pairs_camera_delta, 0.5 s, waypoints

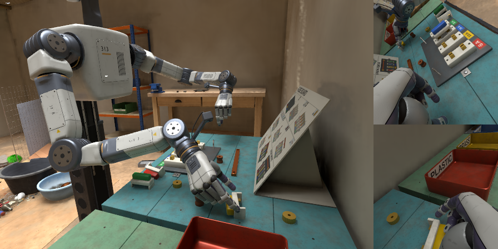R 112 174 496, 74 67 9, -12 26 -96, 47, tips 15 4 125, 15 88 126, 6 44 73, -10 40 65, -21 39 59. L 161 -11 971, 5 97 25, 36 -25 90, 13, tips 15 -27 125, 15 -67 125, 6 -43 74, -10 -40 66, -21 -39 60. Base. Camera 1138, -5 -97 -25

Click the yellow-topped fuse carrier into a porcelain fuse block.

R: position x=+4 y=+21 z=+5 rotation rx=+0.1 ry=-0.3 rz=-0.2 grip=+6 thumb thumb_x=+0 thumb_y=-4 thumb_z=-1 index index_x=+0 index_y=+5 index_z=-1 middle middle_x=+0 middle_y=+0 middle_z=+1 ring ring_x=+0 ring_y=+0 ring_z=+1 little little_x=+0 little_y=+0 little_z=+1 | L: position x=+0 y=+0 z=+0 grip=-1 thumb thumb_x=+0 thumb_y=+0 thumb_z=+0 index index_x=+0 index_y=+0 index_z=+0 middle middle_x=+0 middle_y=+0 middle_z=-1 ring ring_x=+0 ring_y=+0 ring_z=-1 little little_x=+0 little_y=+0 little_z=+0 | base forward=+0 left=+0 turn_left=+0.0
